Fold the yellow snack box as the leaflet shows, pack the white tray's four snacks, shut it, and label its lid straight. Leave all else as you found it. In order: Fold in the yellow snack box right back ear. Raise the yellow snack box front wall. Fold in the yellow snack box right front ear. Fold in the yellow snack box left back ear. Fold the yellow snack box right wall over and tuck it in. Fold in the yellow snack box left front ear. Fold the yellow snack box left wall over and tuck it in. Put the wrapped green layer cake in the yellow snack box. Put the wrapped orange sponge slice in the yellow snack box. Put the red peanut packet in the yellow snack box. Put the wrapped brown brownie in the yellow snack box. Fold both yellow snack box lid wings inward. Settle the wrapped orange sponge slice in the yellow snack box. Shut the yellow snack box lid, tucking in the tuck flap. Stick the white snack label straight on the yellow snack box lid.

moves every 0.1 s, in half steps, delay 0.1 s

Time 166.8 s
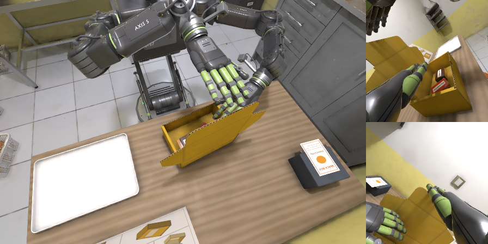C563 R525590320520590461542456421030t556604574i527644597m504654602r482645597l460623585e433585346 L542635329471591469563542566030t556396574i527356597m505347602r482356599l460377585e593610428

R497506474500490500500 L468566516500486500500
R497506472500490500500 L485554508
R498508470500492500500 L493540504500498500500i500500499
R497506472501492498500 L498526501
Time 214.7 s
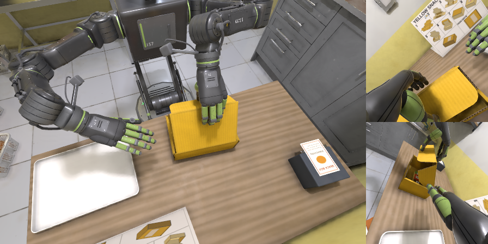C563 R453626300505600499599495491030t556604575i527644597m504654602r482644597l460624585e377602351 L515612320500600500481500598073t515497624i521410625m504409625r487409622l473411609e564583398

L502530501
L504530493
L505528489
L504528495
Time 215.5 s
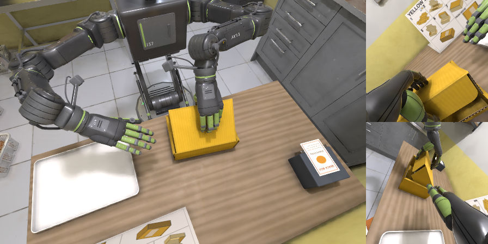C563 R453626301505600499599495491030t556604575i527644597m504654602r482644597l460624585e377602351 L515623319500600499481501598077t515500625i521409625m504408625r487409622l473411609e565588397

Lt500491500i500504500m500503500
hold
Li500504501
hold
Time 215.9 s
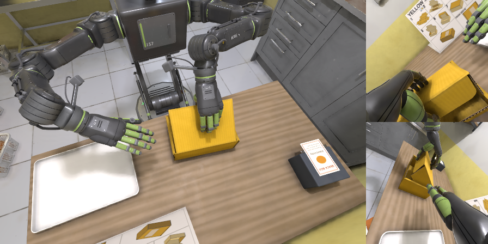C563 R453626300505600499599495491030t556604575i527644597m504654602r482644597l460624585e377602351 L515623318500600498481502598072t515496624i521410625m504409625r487413622l473416611e565588397

Lt500496501
R501500502 L501502504
R504510509501498496500 L500484508504498499500t500498500i500502500m500501500
R505522518500494492500 L499462512i500501500
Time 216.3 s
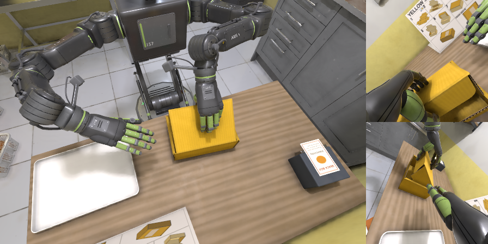C563 R453626301505600499599494491030t556604575i527644597m504654602r482644597l460624585e377602351 L515623319500600499481501598071t515495625i521410626m504409625r487414622l473416611e565588397

R506526523498492491500 L497448512502498501500t500497500i500504500
R506528524500494492500 L498442508i500503500r500501500e488470505
R506528523501494490500 L502444499t500496500i500503500m500502500l499498499e483470501
R505528520499494489500 L506444487t501498500l499499499
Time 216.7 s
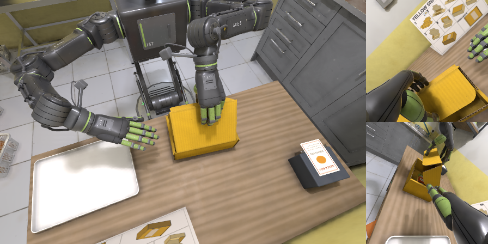C563 R455633305512599500599488496030t556604575i527644597m504654602r482644597l460624585e373606353 L515612320500600500479500598067t515493625i521413626m504410625r487415622l473416611e563583398

R507528521500494492500 L506446479t500505500i500496500m500499501r500494500l499494498
R507528521500492492500e485512508 L507446477t500507500l500493498
R506522516500494492500 L504454487t500505499m500498500
R504508509 L503476497l499493498
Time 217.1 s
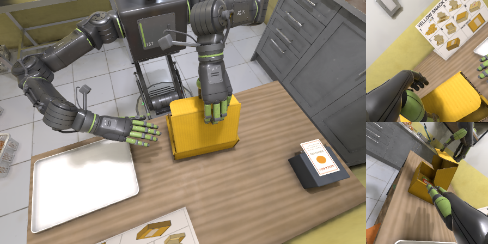C563 R456639309519598500598481501030t556604575i527644597m504654602r482644597l460624585e370610356 L516600315500600501479500598073t515497625i521410626m504410626r487410622l473414610e558578396

L501494502l499494498
hold
R501498502 L501498502
R501500504 L501492502
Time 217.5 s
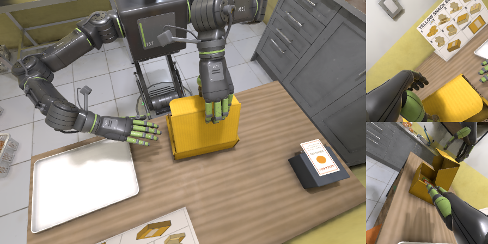C563 R456640309520598501598480501030t556604575i527644597m504654602r482644597l460624585e369610356 L516599315500600500479500598074t515498624i521409626m504409625r487409622l473409608e556576396

R504508509499498498500 L505476504
R504512514499496496500 L505468504
R503506511 L503478503
R503500505 L501492502499500502500
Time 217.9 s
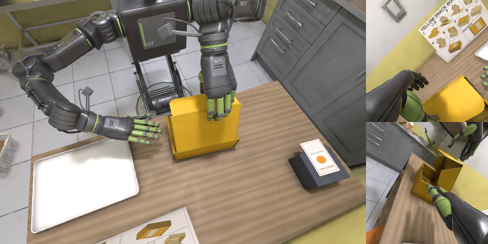C563 R457642311522598501597478503030t556604575i527644597m504654602r482644597l460624585e368612357 L516595315500600500479500598074t515498624i521409626m504409625r487409622l473409608e555575396

hold
L503500503
hold
hold
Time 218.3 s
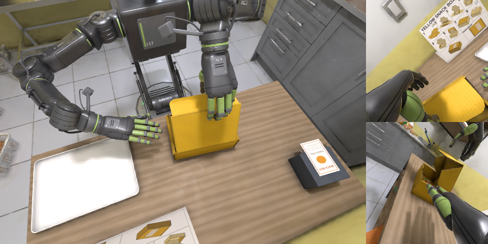C563 R457642311522597501597478503030t556604575i527644597m504654602r482644597l460624585e368612357 L517595315500600500479500598074t515498624i521409626m504409625r487409622l473409609e555575396

L503498505
R503498503
L503498503
hold
hold
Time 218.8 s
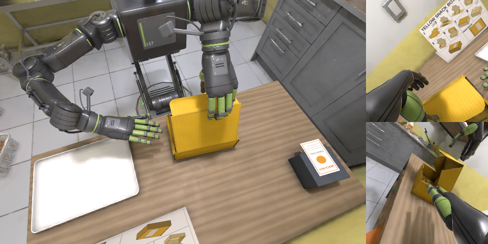C563 R457642311522597501597478503030t556604575i527644597m504654602r482644597l460624585e368612357 L517595315500600500479500598074t515498624i521409626m504409625r487409622l473409609e556575396

hold
Li500499500
Lt500504501i501494501m501497501r500511498l500502501
Lt500510501i502489500m501491501r500531488l503524501
Lt500513499i502489499m502487500r502549461l506548485
Lt500510498i502492498m502488499r503537454l506547462
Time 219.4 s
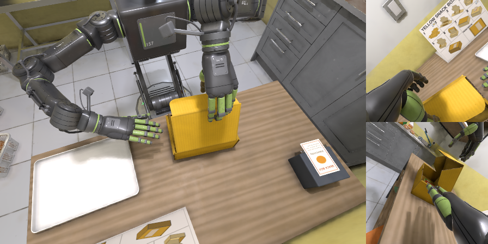C563 R457642311522597501597478503030t556604575i527644597m504654602r482644597l460624585e368612357 L517595315500600500479500598084t515502625i522402626m505406626r487423619l474416610e556575396

Lr502517460l504526454
hold
Lm500499500
Lr500500498l500500497
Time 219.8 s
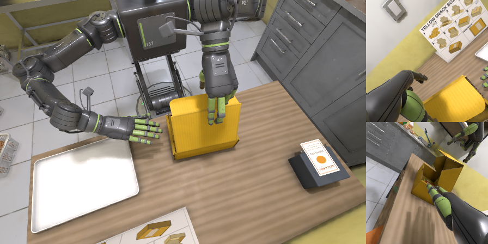C563 R457642311522597501597478503030t556604575i527644597m504654602r482644597l460624585e368612357 L517595315500600500479500598096t515512623i524395624m507394625r490460569l479462565e556575396

Lr500500499l500500498
Lr500500499
Ll500500498
hold
Ll500499499
hold
Ll500499499
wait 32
R515498504 L490496526481498495500t500489502i500506501m500506500
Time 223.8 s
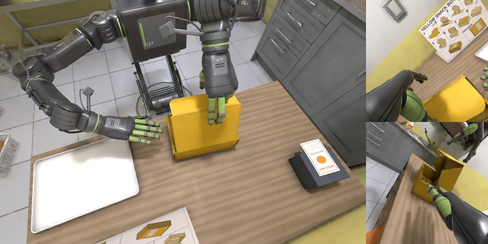C563 R457642311522597501597478503030t556604575i527644597m504654602r482644597l460624585e368612357 L517595315500600500479500598096t515512623i524395624m506394625r490460566l478461560e556575396

R527500506 L480496550463498490500t500483502i500512501m500512500
R535502510 L477498560455500489500t500484501i500512500m500512500
R535506508 L475504551451500488500t500490500i500507499m500512500
R530508504500498500500 L473512542447500487500i500507499m500505500
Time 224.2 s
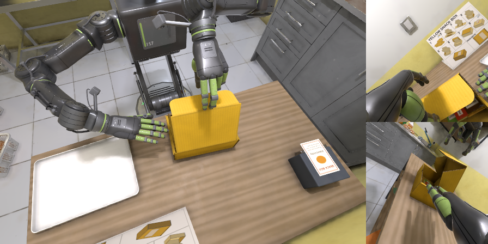C563 R463643312522598501597478503030t556604575i527644597m504654602r482644597l460624585e371612355 L513594324506596473479528594074t515496625i524408626m506405625r490460566l478461560e565575403

R516508502 L470520539446500487500i500505500m500505500e521506514
R508506502m500500499 L470528539446500487500t500498500i500499500m500501500e508510500
R503506503 L468532539446500487500t500494500i500499500m500503500r500500499l501500499e495520482
R501506502m500500499 L465544536446502487500t501500500i500501500r500500499l501500500e477532462
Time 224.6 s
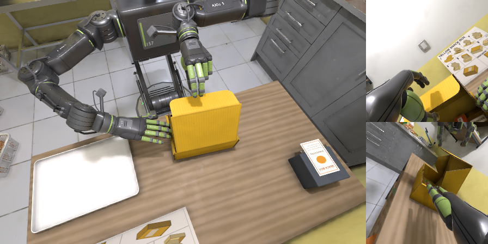C563 R466645312522597501597478504030t556604575i527644597m504653602r482644597l460624585e374613353 L507599331515576437484565574067t515493624i524411626m506411625r490460566l478461560e569576406

R499506502m500501500 L461558535446502487500t500497500i500504500m500502500e459540445
R499506502m500500501 L463570529449500490500t500503500i500502500r500500501e444550434
R501508502 L465584513458500492500m500501500e442574434
R501506502 L475576501473500492500e456582450
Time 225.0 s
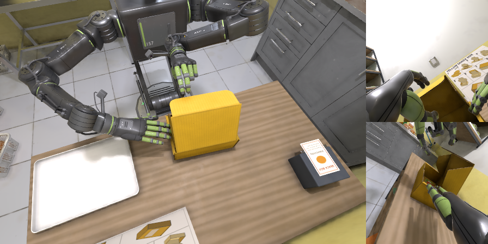C563 R466647312523597501597477504031t556604575i527644596m504655600r482644597l460624585e373614353 L499612336519545413490589544063t515491625i524413625m506413625r490460566l479461560e561585395

L490540499e484550477
Rm500497503
Ri500498502 L501498502500500500500
Ri500498502
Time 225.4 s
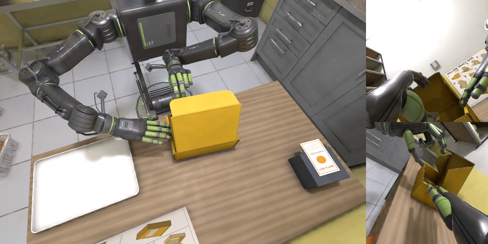C563 R466647312523597501597477504031t556604575i527645596m505655600r482644597l460624585e373614353 L497619336520537409492593537065t515493624i524413625m506413625r490460566l479461560e556596389

Rm500497504
Rm500496504
Ri500498503
Rm499496505
hold
Ri500497503
